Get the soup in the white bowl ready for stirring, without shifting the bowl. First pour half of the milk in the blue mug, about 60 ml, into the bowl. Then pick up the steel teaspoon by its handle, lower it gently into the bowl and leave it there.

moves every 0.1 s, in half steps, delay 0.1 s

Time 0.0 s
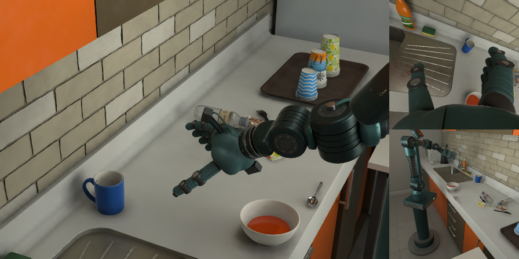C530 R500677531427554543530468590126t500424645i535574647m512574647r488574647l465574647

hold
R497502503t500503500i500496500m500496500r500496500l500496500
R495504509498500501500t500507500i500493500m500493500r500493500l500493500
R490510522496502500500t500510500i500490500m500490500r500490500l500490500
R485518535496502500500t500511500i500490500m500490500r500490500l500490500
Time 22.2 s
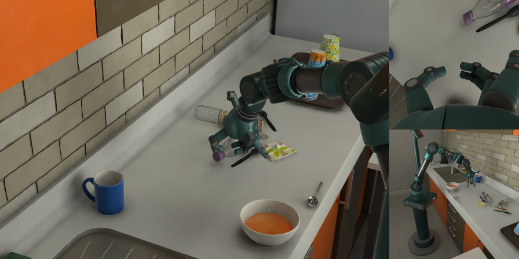C530 R529730630476593528593515533026t500475629i535602629m512519631r488519631l465603629

R600510513483534492500t500503498i500497503m500497499r500497499l500498502
R601508511482534493500t500502500i500501500m500501500r500501500l500500499
R601508506482534493500t500502500m500501500r500501500
R601508502482534493500
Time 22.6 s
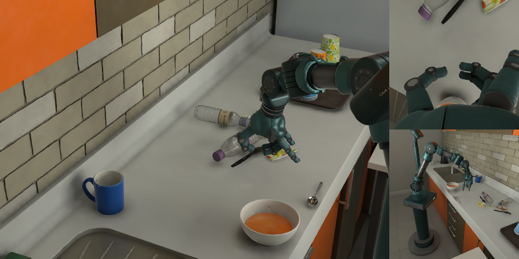C530 R550732633486597521599513507023t500477628i535602630m512518630r488518630l465601631

R597506497482534493500
R595504493482534493500t500501500l500502498
R594506490483534492500i500502498
R596514489483534492500l500502498
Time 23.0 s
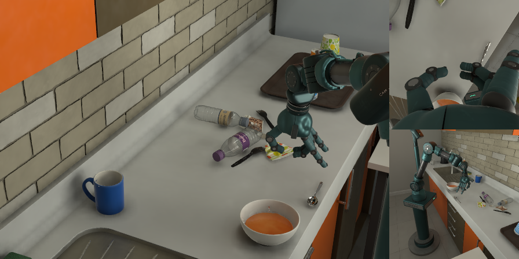C530 R570734632494599511598508482023t500478628i535601631m512519631r488519630l465598633

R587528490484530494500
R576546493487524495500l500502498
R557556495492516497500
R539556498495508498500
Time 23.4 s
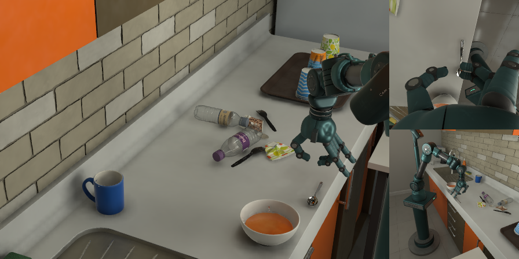C530 R587741630499600501593501462022t500478628i535601631m512519631r488519630l465597634

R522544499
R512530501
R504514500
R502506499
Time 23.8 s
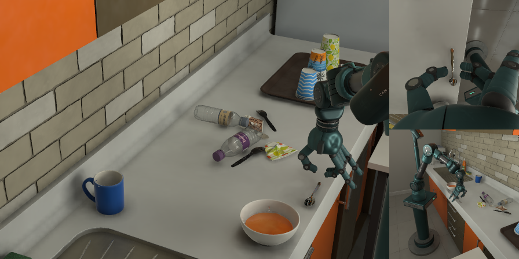C530 R592749630500600500592500460022t500478628i535601631m512519631r488519630l465596635

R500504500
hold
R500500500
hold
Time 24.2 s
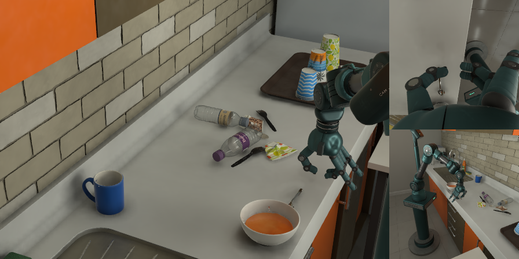C530 R592749630500600500592500460022t500478628i535601631m512519631r488519630l465596635

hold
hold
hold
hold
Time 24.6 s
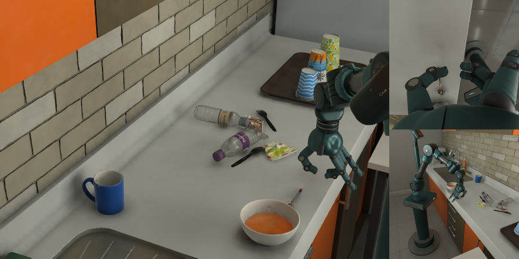C530 R592749630500600500592500460022t500478628i535601631m512519631r488519630l465596635

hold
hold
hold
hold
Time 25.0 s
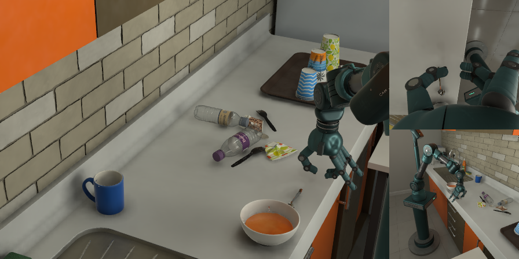C530 R592749630500600500592500460022t500478628i535601631m512519631r488519630l465596635

R495500498500502500500
R489500494
R477500488500504500500
R469500483500504500500
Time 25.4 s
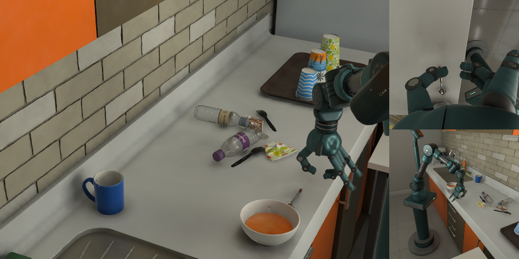C530 R591749629500600500591500459022t500478628i535601631m512519631r488519630l465596635

R457500477500506500500
R454500474500506500500
R454500474500506500500
R463500479500506500500
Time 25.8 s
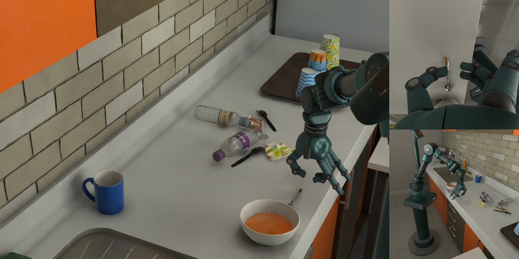C530 R582749624500600500590500456022t500478628i535601631m512519631r488519630l465596635

R474500485
R485500491
R492500497
hold
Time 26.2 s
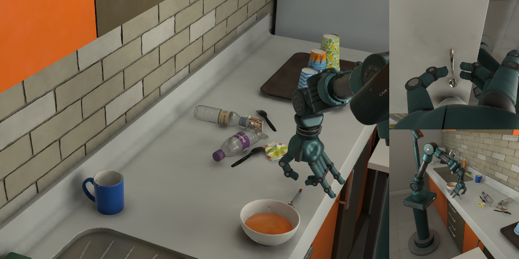C530 R577749622500600500589500454022t500478628i535601631m512519631r488519630l465596635

hold
R500500500
hold
hold
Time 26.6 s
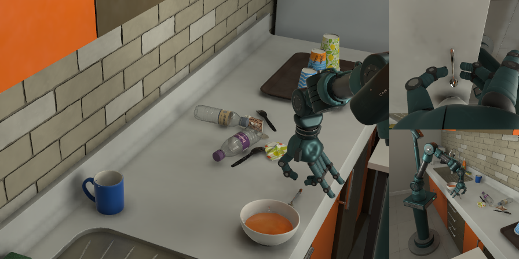C530 R577749622500600500589500454022t500478628i535601631m512519631r488519630l465596635

R500506500
R500514500
R498528501
R497538499
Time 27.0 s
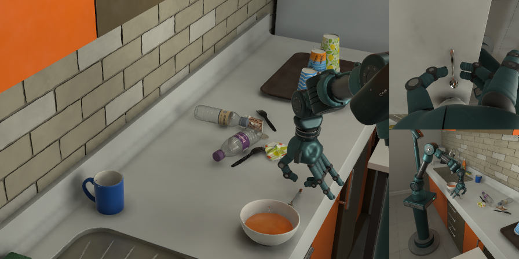C530 R577752622500600500589500454022t500478628i535601631m512519631r488519630l465596635

R497542499500498500500
R498540501
R498530501
R500520500
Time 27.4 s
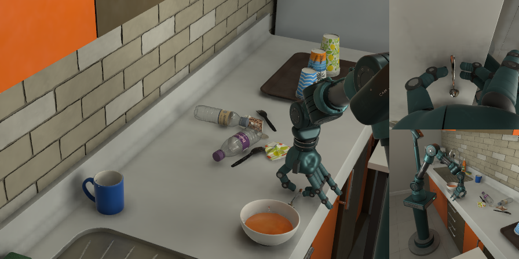C530 R576759622500600500589500455022t500478628i535601631m512519631r488519630l465596635

R500510500
R500506500
R500504500
hold
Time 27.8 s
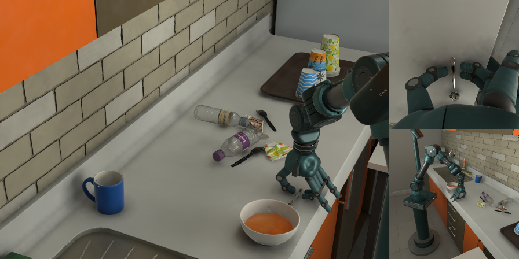C530 R576761622500600500589500455022t500479628i535601631m512519630r488519630l465596635

hold
Rt500503500i500502498m500497500r500497500l500507494
Rt500505500m500495500r500495500
hold
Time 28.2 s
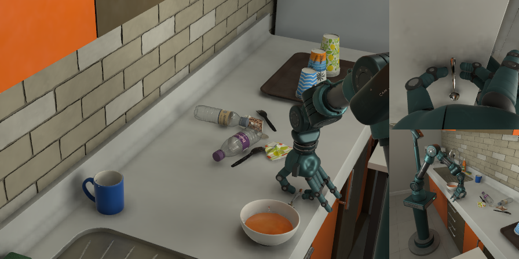C530 R576761622500600500589500455021t500479628i535601631m512518630r488518630l465597634

R500502500i500502498m500496500r500496500
Rt500503501m500496501r500496501
Rt500503501m500496501r500496501
Rt500503500m500496500r500496500
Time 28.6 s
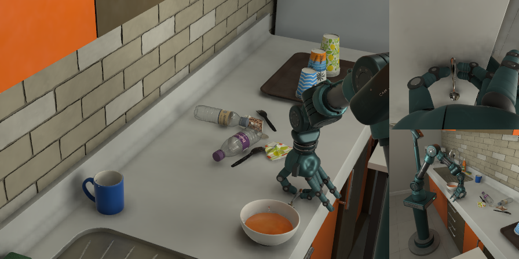C530 R576761622500600500589500455012t500483628i535600631m512513630r488513630l465601631

Rt500504500m500495500r500495500
Rt500504500m500495500r500495500
Rt500504500m500495500r500495500
R502502499t500502500m500496500r500495500
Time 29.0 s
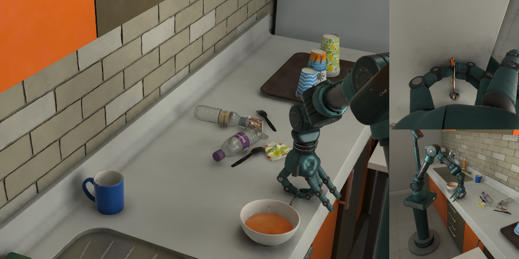C530 R576761622500600500589500455004t500486628i535600631m512508631r488508631l465601631

Rt500501499i500502498m500499499r500499499l500501499
R500502500t500502498i500499500m500499498r500499498l500499501
R500502500i500498502l500497502
Rt500504498i500498502m500497499r500497499l500497503
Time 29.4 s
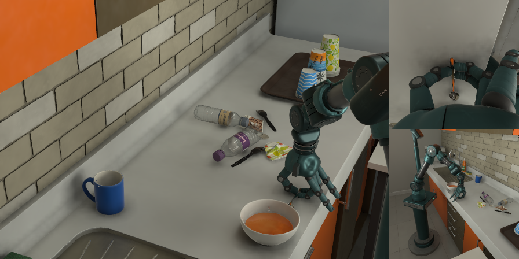C530 R576761622500600500589500455003t500486628i535598633m512507630r488507630l465600631

Rl500497502
Ri500499500l500495503
hold
Rl500495504
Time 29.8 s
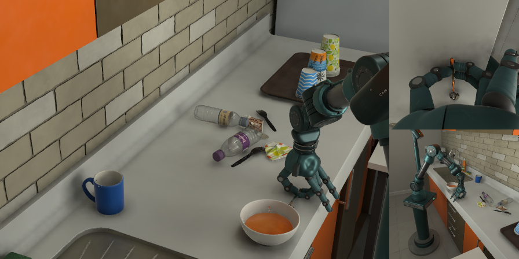C530 R576761622500600500589500454002t500486628i535596635m512507631r488507631l465595635

R500500500i500496503
R500496500
R500490500
R500482500i500497502l500500499
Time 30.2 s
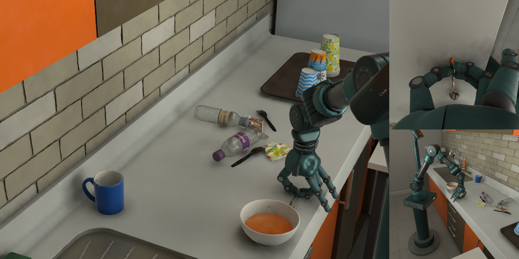C530 R576760622500600500589500454002t500486629i535593637m512507631r488507631l465592638

R500476500
R496464502
R495452502t500504498l500500501
R492438501
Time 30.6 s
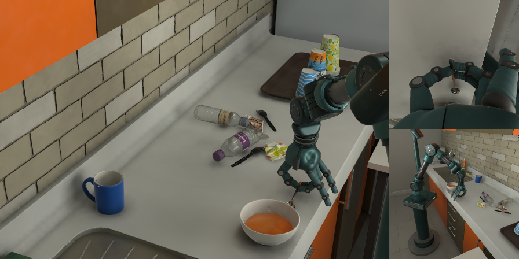C530 R576754622500600500589500454001t500487628i535590638m512506630r488506631l465592637

R490424498
R488410492502498499500l500502499
R483404486504494500500l500504497
R467412475509486500500
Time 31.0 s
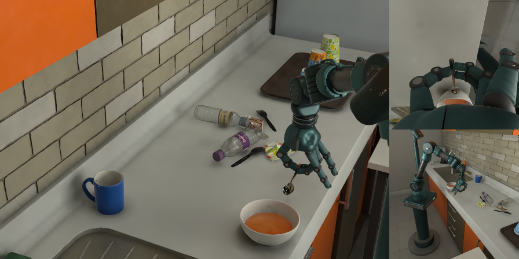C530 R574738621500600501589500455001t500487629i535590638m512506631r488506631l465592638

R452430466513478501500
R444456461518470501500
R444480461522468499500
R446496462523466499500
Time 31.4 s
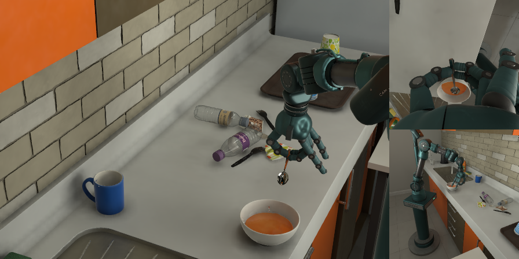C530 R564726614499599512596505471001t500487629i535590638m512506631r488506631l465596635

R451502463522468499500
R458504464522468499500
R462502462523468499500
R463500461524468496500
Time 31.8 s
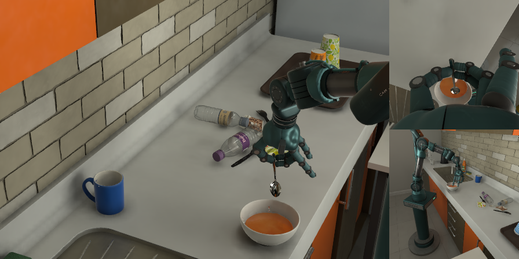C530 R554726607495596527600506495001t500487629i535590638m512506631r488506631l465596635

R466496462524468496500
R470496465523468497500
R473494464523468497500
R476494465524468494500
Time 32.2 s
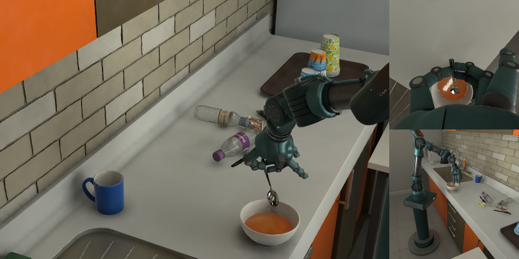C530 R548725600490591541598503519001t500487629i535590638m512506631r488506631l465596635

R480492465524470494500
R483492470520474496500
R486492473518478496500
R489494479514482496500
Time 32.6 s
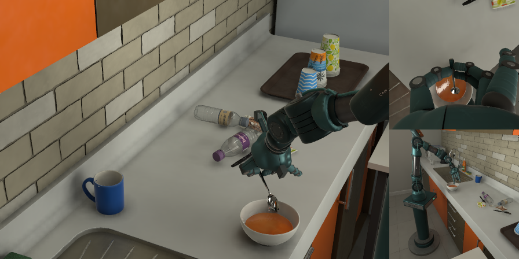C530 R543723593483584552592494538001t500487629i535590638m512506631r488506631l465596635

R493494484512484497500
R496496491508490499500
R497496493504494500500
R498500496502498499500
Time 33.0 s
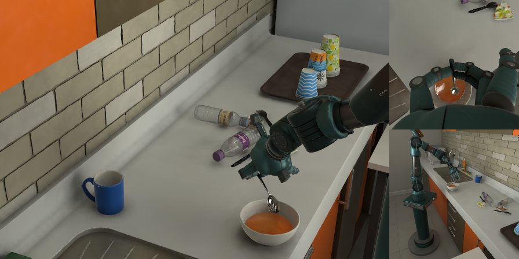C530 R542722590479580557588490546001t500487629i535590638m512506631r488506631l465596635

hold
hold
hold
R500504500
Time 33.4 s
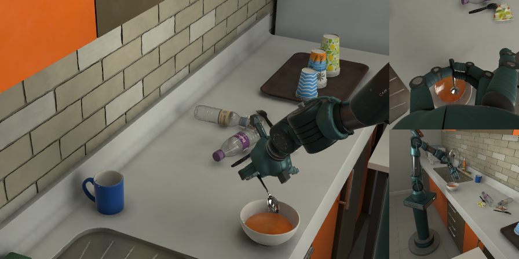C530 R542722590479579557588489547001t500487629i535590638m512506631r488506631l465596635

R500508500
R500520500
R502530499501500502500
R502540499
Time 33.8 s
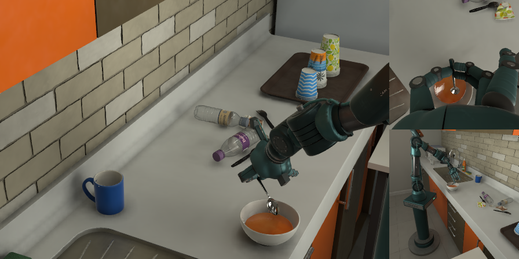C530 R542725590479579557588489547001t500487629i535590638m512506631r488506631l465596635

R502544499503500501500
R500542500
R502534499
R500526500
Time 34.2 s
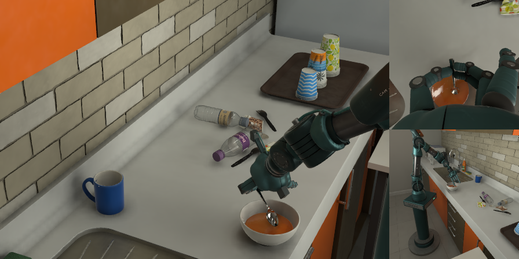C530 R542733590479578558588489547001t500487629i535590638m512506631r488506631l465596635

R500520500
R498518501497500499500
R498516501
R499514503497500497500
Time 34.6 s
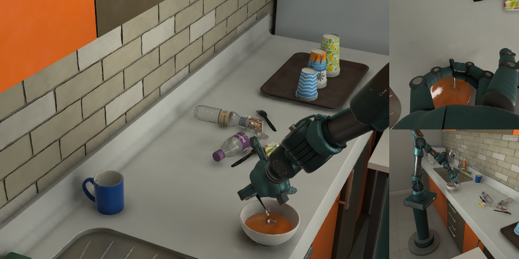C530 R542738590479579558588489547001t500487629i535590638m512506631r488506631l465596635

R501514502
R500514500
R498512501
R498506501497500499500
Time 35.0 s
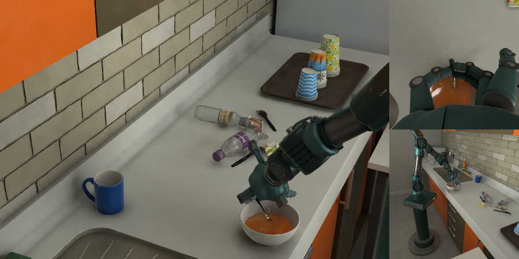C530 R542741590480580557588489547001t500487629i535590638m512506631r488506631l465596635

hold
R502500499500500500500
hold
hold
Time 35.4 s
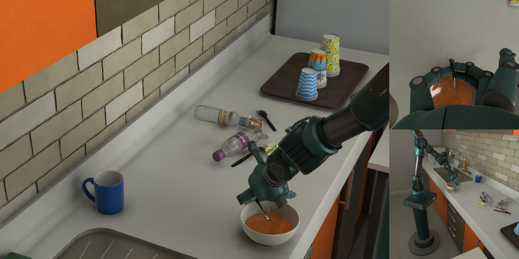C530 R542741590480580556588489547001t500487629i535590638m512506631r488506631l465596635

hold
hold
hold
hold
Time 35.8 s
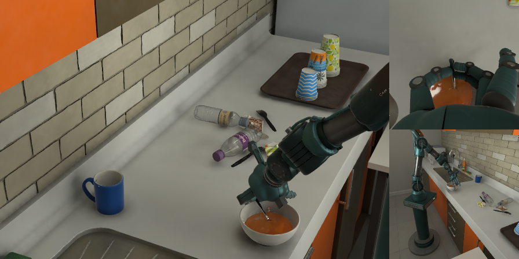C530 R542741590480580556588489547001t500487629i535590638m512506631r488506631l465596635

hold
hold
hold
hold
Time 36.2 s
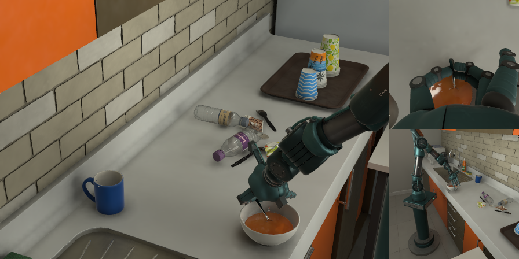C530 R542741590480580556588489547001t500487629i535590638m512506631r488506631l465596635

hold
hold
hold
hold
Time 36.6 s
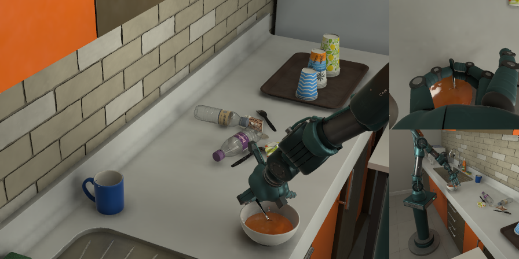C530 R542741590480580556588489547001t500487629i535590638m512506631r488506631l465596635

Rt500503499m500498499
Rt500501500m500499500r500499500
Rt500499500m500501500r500501500
hold
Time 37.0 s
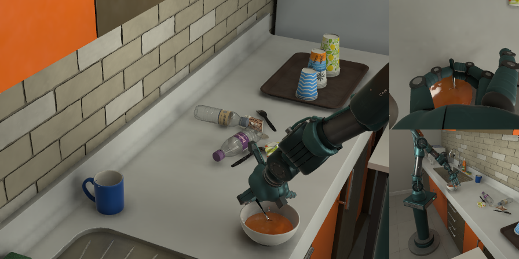C530 R542741590480580556588489547001t500487629i535590638m512506631r488506631l465596635

Rt500498500m500502500r500502500
Rm500502500r500502500
Rt500496500m500504500r500504500
Rt500494500i500504497m500508500r500508500l500502498
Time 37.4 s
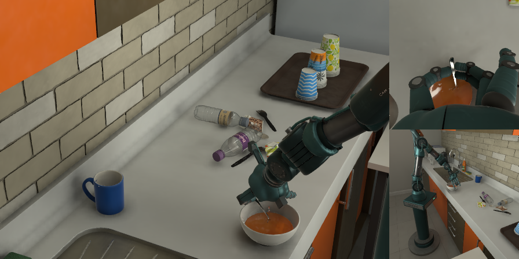C530 R542741590480580556588489547005t500485629i535590638m512508631r488508631l465596635

Rt500493500i500508494m500509500r500509500l500504496
Rt500495500i500509493
Rt500498500i500508494l500508494
Ri500506496m500502500r500502500
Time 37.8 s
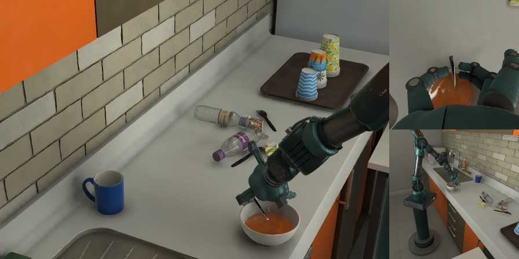C530 R542741590480580556588489547018t500480629i535598633m512517631r488517631l465595635

hold
Rl500503497
R500498500i500501499
R499494498
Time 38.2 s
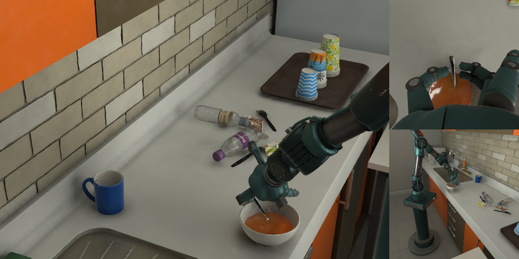C530 R542741590480580556588489547020t500480629i535601631m512518631r488518631l465602629

R500486496
R503474492
R504464489t500499500m500502500r500502500
R505454487t500495500m500505500r500505500
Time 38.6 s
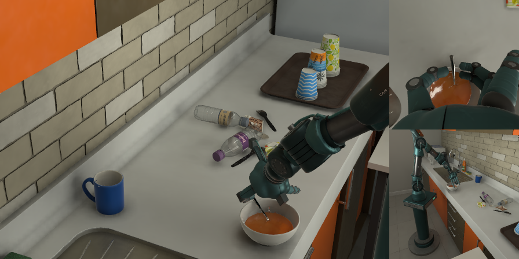C530 R542737589480580556588489547020t500480629i535601630m512518631r488518631l465602629

R505444482t500492500m500508500r500508500
R507430477t500489501m500511500r500511500
R508418474t500487502m500512502r500512502
R508416474t500486506m500512506r500512506
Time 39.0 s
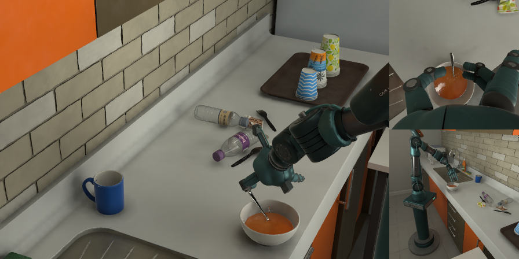C530 R544725585480580556588489547035t500473629i535601630m512526631r488526631l465602629

R508420474t500486511m500512511r500512511
R508434479t500487512m500508511r500508511
R506448484t500491510
R502466490m500503505r500503505
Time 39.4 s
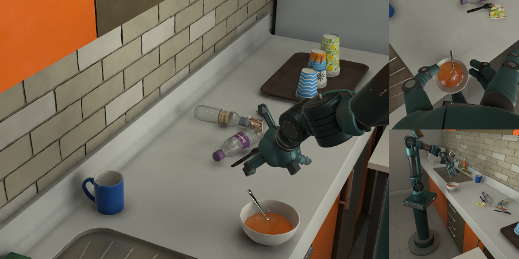C530 R545709580480580556588489547063t500459639i535601630m512540642r488540642l465602629

R502478495
hold
Rm500501500
hold
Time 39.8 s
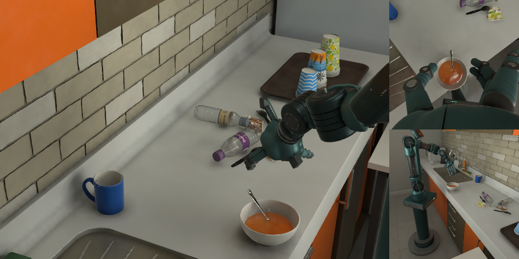C530 R546705579480580556588489547071t500454644i535601630m512543645r488543645l465602629

R500500500t500501499
hold
hold
hold
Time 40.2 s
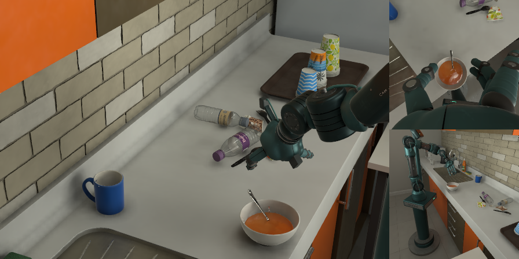C530 R546705579480580556588489547070t500455643i535601630m512543645r488543645l465602629

hold
hold
hold
hold
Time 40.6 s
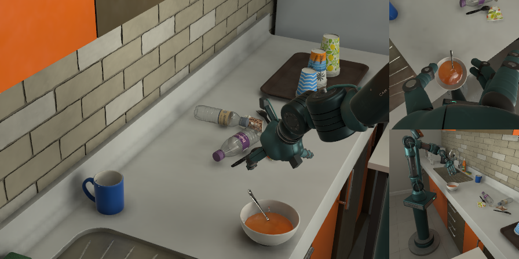C530 R546705579480580556588489547070t500455643i535601630m512543645r488543645l465602629

hold
hold
hold
hold
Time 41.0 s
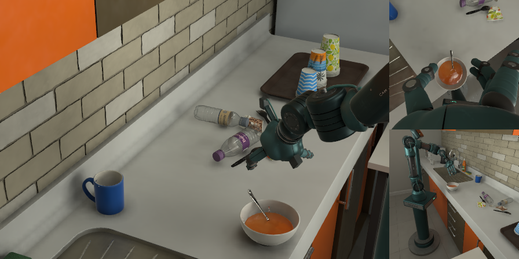C530 R546705579480580556588489547070t500455643i535601630m512543645r488543645l465602629

hold
hold
hold
hold
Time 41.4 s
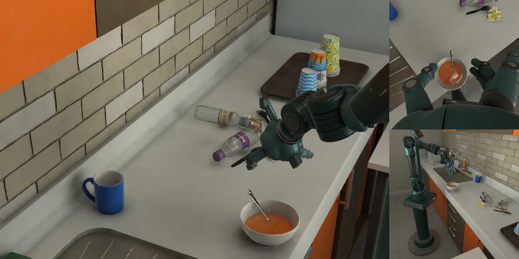C530 R546705579480580556588489547070t500455643i535601630m512543645r488543645l465602629

hold
hold
hold
hold
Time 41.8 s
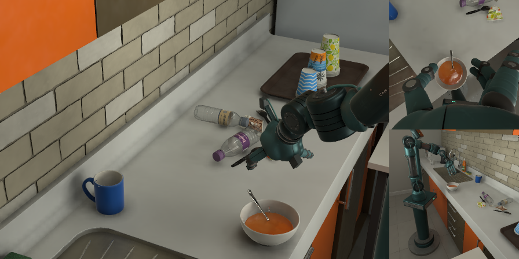C530 R546705579480580556588489547070t500455643i535601630m512543645r488543645l465602629

hold
hold
hold
hold
